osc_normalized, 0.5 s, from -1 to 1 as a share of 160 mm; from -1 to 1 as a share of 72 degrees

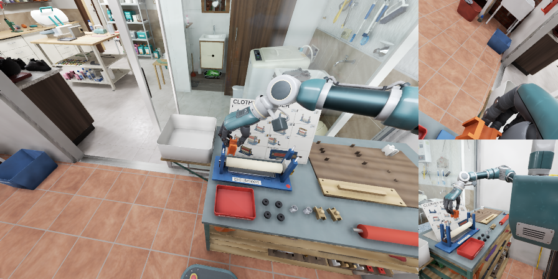R 483 -23 264, 1 0 -100, 2 100 0, 20, tips 15 30 124, 21 64 126, 4 65 125, -12 56 120, -28 60 109. Base. Camera 134 8 636, 69 10 -72, 14 -99 0

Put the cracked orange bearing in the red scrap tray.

[-0.454, -0.206, -0.486, 0.001, 0.002, -0.001, 0.89, 0.000, 0.000, 0.000, 0.000, 0.000, 0.000, 0.000, 0.000, 0.000, 0.000, 0.000, 0.000, 0.000, 0.000, 0.000, 0.000, 0.000, 0.000]
